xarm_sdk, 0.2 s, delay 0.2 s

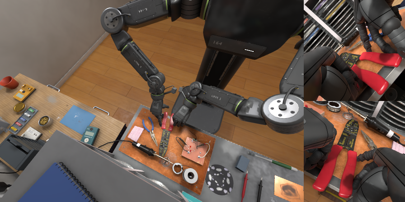R 396 -178 17, -12 33 -94, 99 0 -13, 66, tips 13 -11 103, 20 97 101, 4 40 103, -8 28 56, -18 31 46. L 409 -111 16, 27 -6 -96, -93 25 -28, 0, tips 18 -36 68, 15 -36 103, 5 -37 62, -9 -34 56, -18 -32 50. Camera 645 -67 691, -39 -27 -88, -44 89 -8
right.set_servo_cartesian([395.6, -177.8, 17.3, -172.1, -19.1, 87.4])
right.set_gripper_position(700)
right.move_thumb(12.8, -10.5, 103.2)
right.move_index(20.1, 96.6, 101.0)
right.move_middle(4.5, 40.3, 102.5)
right.move_ring(-8.0, 27.7, 56.2)
right.move_little(-17.5, 31.4, 46.2)
left.set_servo_cartesian([408.8, -111.0, 15.7, -163.8, 0.5, -105.0])
left.set_gripper_position(0)
left.move_thumb(17.7, -36.3, 67.6)
left.move_index(15.2, -36.0, 103.1)
left.move_middle(5.3, -36.6, 62.1)
left.move_ring(-8.6, -33.7, 55.8)
left.move_little(-18.4, -32.5, 50.1)

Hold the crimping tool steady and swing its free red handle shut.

right.set_servo_cartesian([394.2, -175.0, 16.8, -171.4, -20.0, 88.5])
right.set_gripper_position(785)
right.move_thumb(12.5, -10.3, 103.3)
right.move_index(26.0, 94.0, 101.9)
right.move_middle(-2.0, 58.6, 109.7)
right.move_ring(-8.0, 27.7, 56.3)
right.move_little(-17.5, 31.4, 46.1)
left.set_servo_cartesian([408.1, -112.4, 15.2, -163.9, -0.2, -105.6])
left.move_thumb(18.5, -36.9, 67.2)
left.move_index(13.1, -47.5, 106.3)
left.move_middle(5.3, -36.6, 62.0)
left.move_ring(-8.6, -33.8, 56.0)
left.move_little(-18.3, -32.5, 50.1)
